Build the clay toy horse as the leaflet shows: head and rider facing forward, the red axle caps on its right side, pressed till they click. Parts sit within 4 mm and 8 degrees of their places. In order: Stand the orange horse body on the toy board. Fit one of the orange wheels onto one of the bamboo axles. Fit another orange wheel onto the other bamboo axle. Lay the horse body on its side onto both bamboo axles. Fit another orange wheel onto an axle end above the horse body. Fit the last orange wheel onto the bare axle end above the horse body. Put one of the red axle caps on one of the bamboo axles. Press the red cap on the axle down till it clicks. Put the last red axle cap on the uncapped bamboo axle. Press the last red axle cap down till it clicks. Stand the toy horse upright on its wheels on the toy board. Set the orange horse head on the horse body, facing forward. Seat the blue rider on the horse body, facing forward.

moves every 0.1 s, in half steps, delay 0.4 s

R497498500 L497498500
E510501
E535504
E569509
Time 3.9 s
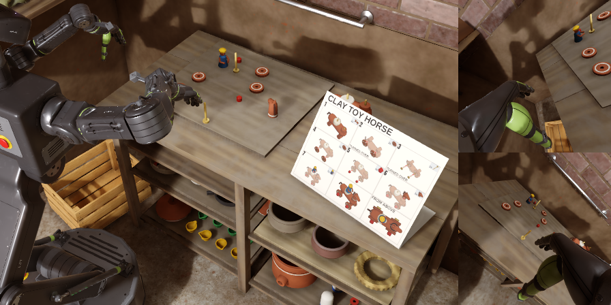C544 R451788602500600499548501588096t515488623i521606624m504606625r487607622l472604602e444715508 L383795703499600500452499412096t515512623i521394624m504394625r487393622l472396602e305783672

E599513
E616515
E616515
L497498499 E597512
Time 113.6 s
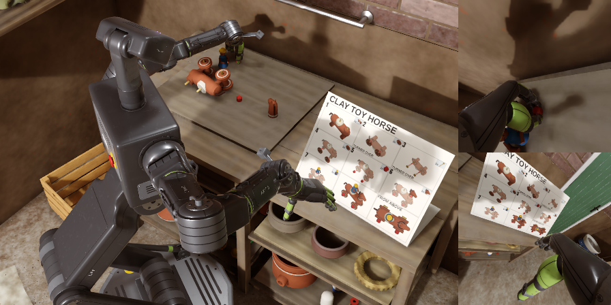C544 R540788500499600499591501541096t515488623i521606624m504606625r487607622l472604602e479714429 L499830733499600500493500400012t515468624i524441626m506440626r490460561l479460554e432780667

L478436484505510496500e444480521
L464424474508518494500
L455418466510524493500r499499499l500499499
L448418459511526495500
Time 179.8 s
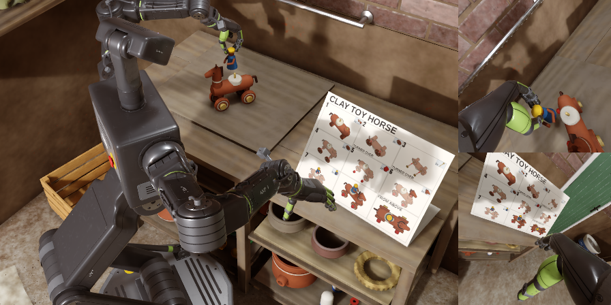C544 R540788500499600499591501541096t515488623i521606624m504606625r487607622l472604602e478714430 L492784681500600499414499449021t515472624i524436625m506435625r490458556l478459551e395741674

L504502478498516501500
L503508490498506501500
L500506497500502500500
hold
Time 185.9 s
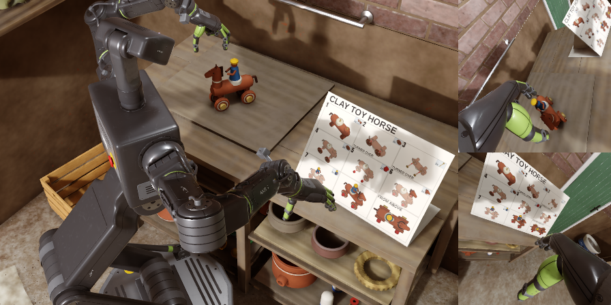C544 R540788500499600499591501541096t515488623i521606624m504606625r487607622l472604602e478714429 L476762654498600500402498481080t515501624i524406625m506406625r490459566l479461560e387743672

hold
hold
hold
hold
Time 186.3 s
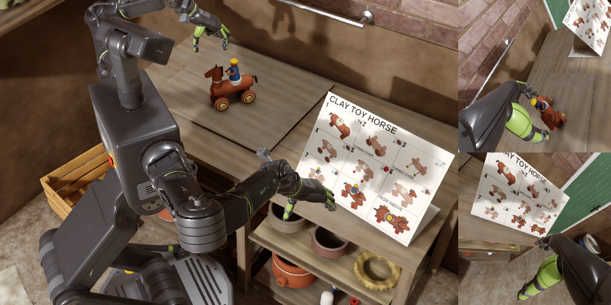C544 R540788500499600499591501541096t515488623i521606624m504606625r487607622l472604602e478714429 L476762654498600500402498481080t515501624i524406625m506406625r490459566l479461560e387743672

done
